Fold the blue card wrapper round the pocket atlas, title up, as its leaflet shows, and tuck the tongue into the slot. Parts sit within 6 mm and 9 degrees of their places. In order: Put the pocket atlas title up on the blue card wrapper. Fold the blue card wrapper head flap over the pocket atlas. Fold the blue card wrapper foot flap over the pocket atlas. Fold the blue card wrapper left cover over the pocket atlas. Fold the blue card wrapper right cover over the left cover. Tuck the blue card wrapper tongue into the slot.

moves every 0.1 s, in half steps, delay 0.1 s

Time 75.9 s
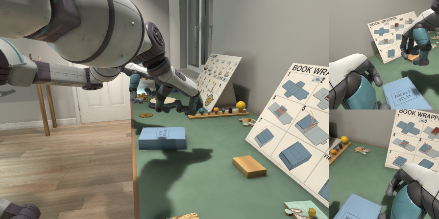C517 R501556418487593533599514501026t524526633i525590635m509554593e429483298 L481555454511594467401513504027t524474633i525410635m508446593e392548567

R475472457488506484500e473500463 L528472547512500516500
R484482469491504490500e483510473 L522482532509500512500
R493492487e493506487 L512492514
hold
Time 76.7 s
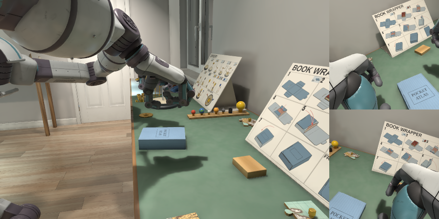C517 R496549408500597526600501496026t524526633i525590635m509554593e422481290 L486548465499597474400500504027t524474633i525410635m508446593e397541565

R500498498 L500502498
hold
L498500499
hold
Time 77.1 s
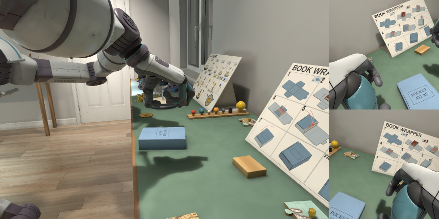C517 R496549408500597526600501496026t524526633i525590635m509554593e422481289 L486549465499597474400500504027t524474633i525410635m508446593e397542565

hold
hold
hold
hold
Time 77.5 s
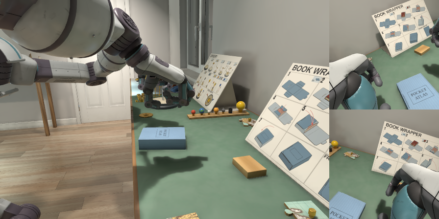C517 R496549408500597526600501496026t524526633i525590635m509554593e422481289 L486549465499597474400500504027t524474633i525410635m508446593e397542565

hold
hold
hold
hold
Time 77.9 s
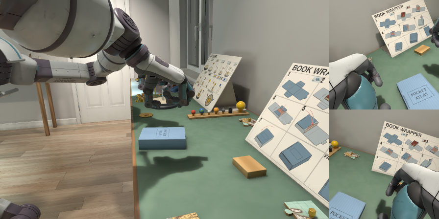C517 R496549408500597526600501496026t524526633i525590635m509554593e422481289 L486549465499597474400500504027t524474633i525410635m508446593e397542565

done
